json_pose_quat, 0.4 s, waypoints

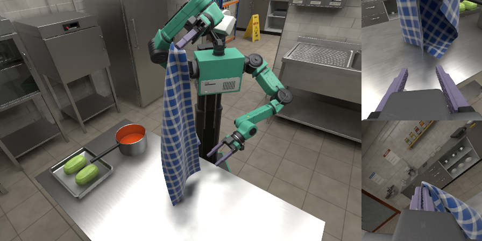R 530 -271 636, 76 -63 -17, -51 -41 -75, 2. L 483 -122 70, 33 -83 -44, -93 -37 0, 56. Camera 1131 -335 831, -79 8 -61, 13 99 -4
{"right": {"position": [0.530, -0.271, 0.636], "rotation": [0.056, -0.544, 0.540, -0.640], "gripper": 0.002}, "left": {"position": [0.483, -0.122, 0.070], "rotation": [0.297, 0.702, -0.478, 0.437], "gripper": 0.056}}

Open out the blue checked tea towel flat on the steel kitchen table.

{"right": {"position": [0.530, -0.272, 0.636], "rotation": [0.056, -0.544, 0.539, -0.641], "gripper": 0.000}, "left": {"position": [0.483, -0.123, 0.070]}}
